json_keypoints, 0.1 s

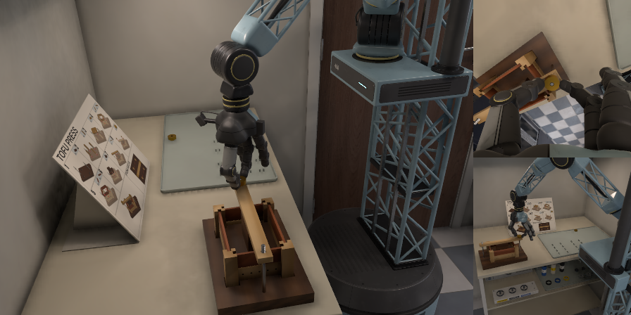R 613 427 162, 0 1 -100, -56 -83 -1, 27, tips 0 -27 175, 30 96 176, 0 24 177, -30 95 177. Camera 752 1290 687, -13 -87 -48, -98 18 -4
{"arm": {"points": [612.7, 426.5, 282.4, 626.1, 446.7, 162.5, 599.5, 407.7, 162.2], "thumb": [0.0, -26.5, 175.2], "index": [30.3, 96.3, 176.2], "middle": [0.0, 24.0, 177.5], "ring": [-30.3, 94.5, 176.6]}}

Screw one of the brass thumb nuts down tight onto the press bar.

{"arm": {"points": [612.7, 426.5, 282.1, 629.1, 450.9, 162.2, 596.5, 403.3, 162.0], "thumb": [0.0, -33.8, 175.2], "index": [30.3, 105.2, 171.2], "middle": [0.0, 31.3, 177.5], "ring": [-30.3, 104.5, 171.7]}}
